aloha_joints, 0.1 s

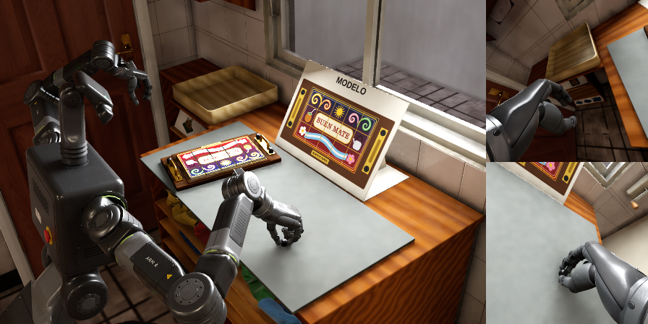R joints 129 87 -103 128 -111 82 -120, 437 -383 910, 0 0 -100, 95 -32 0, 10, tips 15 32 125, 24 56 126, 6 57 126, -10 40 66, -22 39 60. L joints 136 81 -85 123 83 -102 57, 408 380 1034, 0 0 -100, -94 -35 0, 29, tips 15 -25 124, 23 -69 125, 6 -69 126, -10 -40 66, -21 -40 59. Torso joints 162. Base. Camera -168 -1196 1811, 44 71 -54, 83 -56 -7
[2.375, 1.410, -1.475, 2.138, 1.456, -1.788, 0.993, 0.30, 0.015, -0.025, 0.124, 0.023, -0.069, 0.125, 0.006, -0.069, 0.126, -0.010, -0.040, 0.066, -0.021, -0.040, 0.059, 2.253, 1.515, -1.790, 2.241, -1.943, 1.437, -2.090, 0.10, 0.015, 0.032, 0.125, 0.024, 0.056, 0.126, 0.006, 0.057, 0.126, -0.010, 0.040, 0.066, -0.022, 0.039, 0.060, 0.162, 0.000, 0.000, 0.000]

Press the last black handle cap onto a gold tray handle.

[2.375, 1.410, -1.475, 2.138, 1.456, -1.788, 0.993, 0.30, 0.014, -0.025, 0.124, 0.023, -0.069, 0.125, 0.007, -0.069, 0.126, -0.010, -0.040, 0.066, -0.021, -0.040, 0.059, 2.253, 1.515, -1.791, 2.241, -1.943, 1.437, -2.090, 0.00, 0.016, 0.044, 0.121, 0.023, 0.055, 0.124, 0.006, 0.056, 0.124, -0.010, 0.040, 0.063, -0.021, 0.039, 0.058, 0.162, 0.000, 0.000, 0.000]
